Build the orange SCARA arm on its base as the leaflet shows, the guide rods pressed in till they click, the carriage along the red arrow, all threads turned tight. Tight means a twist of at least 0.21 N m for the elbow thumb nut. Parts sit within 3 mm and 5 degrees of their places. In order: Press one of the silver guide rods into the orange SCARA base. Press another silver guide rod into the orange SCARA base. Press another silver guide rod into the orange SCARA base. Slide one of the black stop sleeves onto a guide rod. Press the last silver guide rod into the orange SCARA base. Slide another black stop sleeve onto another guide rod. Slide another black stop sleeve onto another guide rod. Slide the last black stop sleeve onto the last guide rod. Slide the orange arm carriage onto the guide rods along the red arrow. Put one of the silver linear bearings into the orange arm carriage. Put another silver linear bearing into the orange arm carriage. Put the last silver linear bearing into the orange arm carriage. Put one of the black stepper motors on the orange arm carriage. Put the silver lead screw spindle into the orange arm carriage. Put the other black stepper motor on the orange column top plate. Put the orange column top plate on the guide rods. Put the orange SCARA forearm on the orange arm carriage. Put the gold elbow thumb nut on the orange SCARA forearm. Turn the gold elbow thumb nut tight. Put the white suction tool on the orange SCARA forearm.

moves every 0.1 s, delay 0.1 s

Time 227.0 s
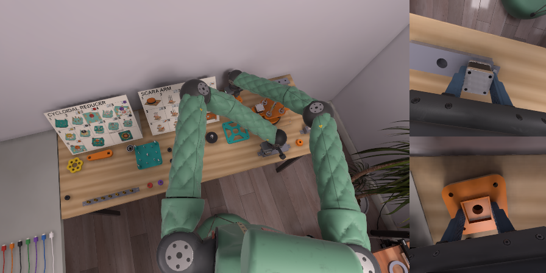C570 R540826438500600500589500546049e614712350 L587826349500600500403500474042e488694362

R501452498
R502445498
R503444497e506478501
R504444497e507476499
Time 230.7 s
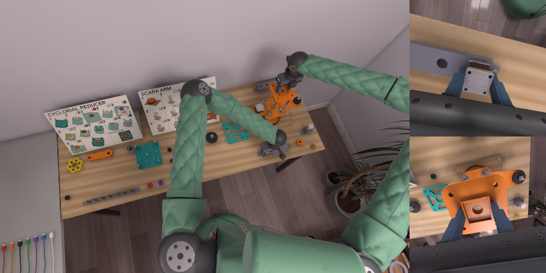C570 R596758409500600500596500526049e679661322 L587826349500600500403500474042e488694362

R498503498
R498504498
R499503499
R499503499
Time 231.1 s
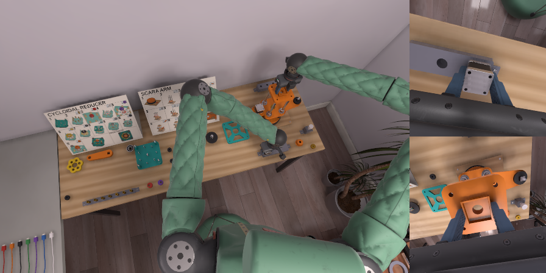C570 R596761409500600500596500526049e679663323 L587826349500600500403500474042e488694362

R499503499
R499503498
R499503499
R499503499
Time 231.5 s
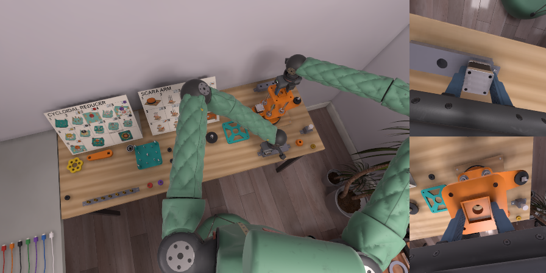C570 R596763409500600500596500526049e679664323 L587826349500600500403500474042e488694362

R498503499
R499503499
R499502499e494507506
Re494504505
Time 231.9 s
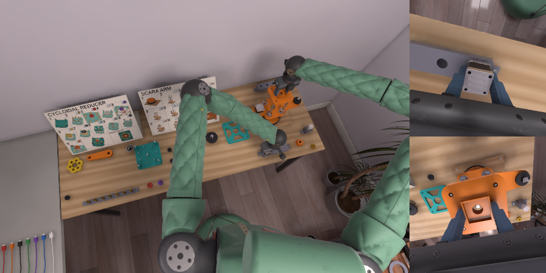C570 R596765409500600500596500526049e679664323 L587826349500600500403500474042e488694362

hold
L499498499
hold
R499498499
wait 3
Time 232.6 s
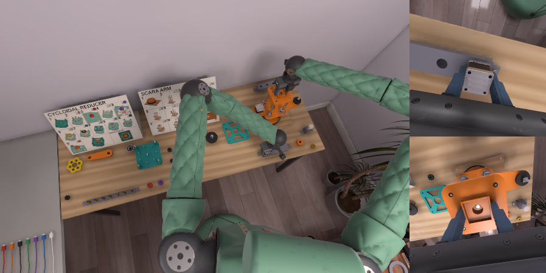C570 R596765409500600500596500526049e679664323 L587826349500600500403500474042e488694362

R499499499500500500515
hold
hold
hold
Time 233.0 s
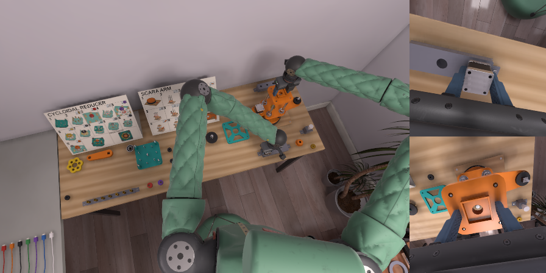C570 R596765409500600500596500526064e679664323 L587826349500600500403500474042e488694362

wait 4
R499495498 L499494499
R499488498 L499485499
R500477499 L500473499
R504464500e499491498 L501458501
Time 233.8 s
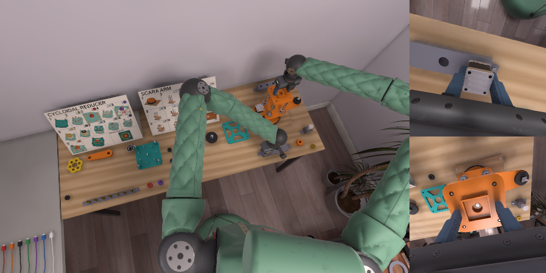C570 R596761409500600500596500526064e679662322 L587821349500600500403500474042e486691362

R512456503500501500500e502488495 L502448504
R522455507500503500500e505490493 L505444507
R531460509500504500540e507494492 L508445512
R537463512500505500540e508496492 L512446518
